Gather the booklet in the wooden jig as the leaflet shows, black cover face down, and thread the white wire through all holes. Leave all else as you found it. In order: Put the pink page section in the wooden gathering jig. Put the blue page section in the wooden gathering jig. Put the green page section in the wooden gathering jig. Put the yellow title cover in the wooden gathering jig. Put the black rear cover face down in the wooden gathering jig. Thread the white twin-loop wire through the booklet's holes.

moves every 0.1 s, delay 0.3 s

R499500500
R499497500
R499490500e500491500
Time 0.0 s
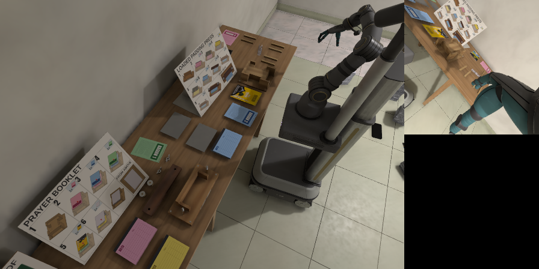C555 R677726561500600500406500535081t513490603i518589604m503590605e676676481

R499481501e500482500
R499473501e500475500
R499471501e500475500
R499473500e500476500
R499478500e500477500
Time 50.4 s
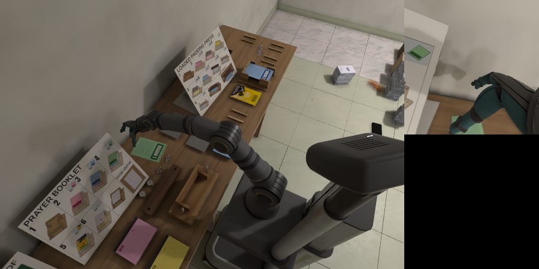C555 R418737408467592477435496576081t513490603i518587605m503590606e519674366

hold
hold
hold
hold
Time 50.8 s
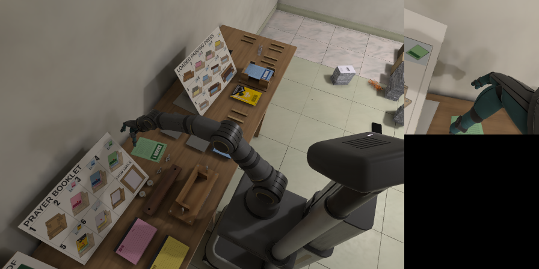C555 R418737409467591477435496576081t513490603i518587605m503590606e519674367

R502514502
R503529504
R504540506
R503538506
R503525504
R501511502
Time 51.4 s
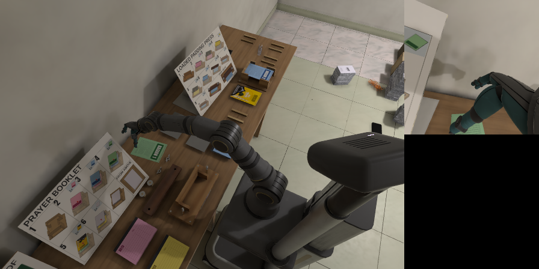C555 R419740409467592477435496576081t513490603i518587605m503590606e519675368

hold
hold
hold
hold
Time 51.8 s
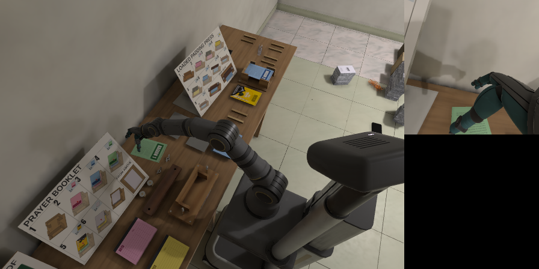C555 R420752411467591477435496576081t513490603i518587605m503590606e517678371

hold
R500499500
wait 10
R500513500
R500526500
R500535500
R500535500
R500532499
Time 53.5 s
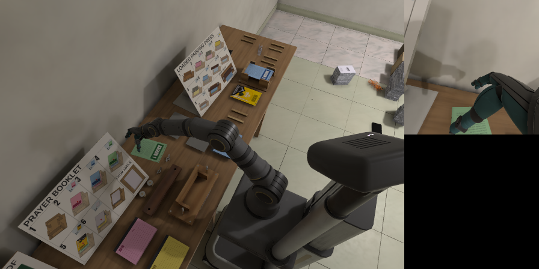C555 R419753411467591477435496576081t513490603i518587605m503590606e517679371

R500528500
R501520501
R503514502
R506507503
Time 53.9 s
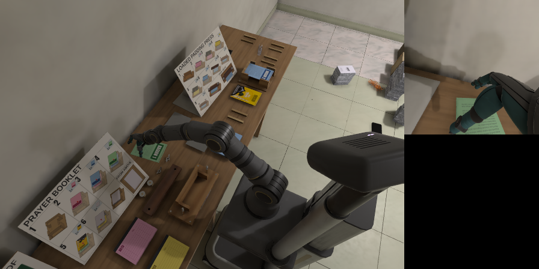C555 R419766410467592476435496576081t513490603i518587605m503590606e514684374

R508503504
R511501510500502500500
R513501516500505500500m499499500
R514501520499506500500
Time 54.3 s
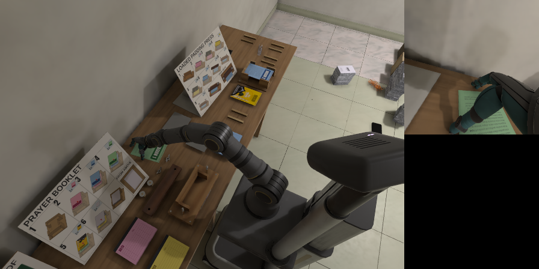C555 R420772411467591477435496576081t513490603i518587605m504590605e513687376

R514501521499506500500m499499500
R515501521499506500500
R515500519500506499500m498499500
R517500518500506499500
